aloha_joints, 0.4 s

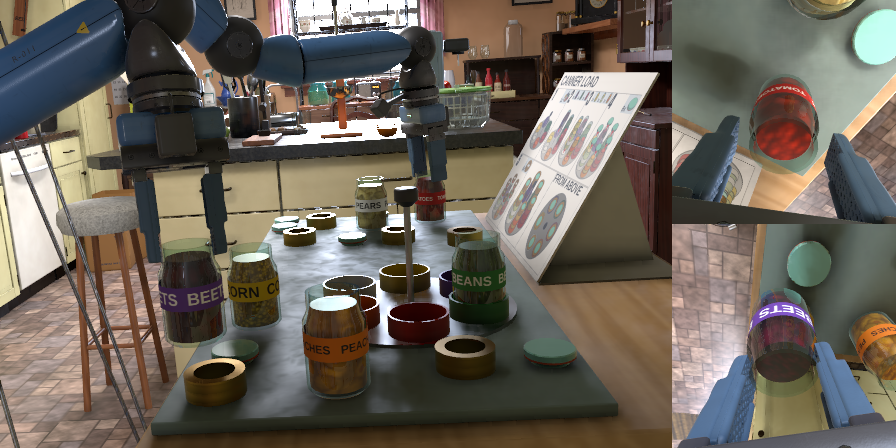R joints -5 -16 131 -15 -111 69, 339 -247 145, 8 -23 -97, 94 35 0, 48. L joints 21 35 58 0 -89 0, 620 423 104, 8 3 -100, -36 93 0, 69. Torso joints 815. Base. Camera 511 -881 290, -5 98 -20, 100 4 -7
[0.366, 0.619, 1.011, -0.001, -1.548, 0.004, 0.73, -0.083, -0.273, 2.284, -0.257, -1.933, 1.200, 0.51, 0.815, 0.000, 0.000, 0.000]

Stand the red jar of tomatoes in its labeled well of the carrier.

[0.366, 0.618, 1.008, 0.000, -1.542, 0.003, 0.42, -0.085, -0.273, 2.286, -0.258, -1.936, 1.201, 0.43, 0.815, 0.000, 0.000, 0.000]
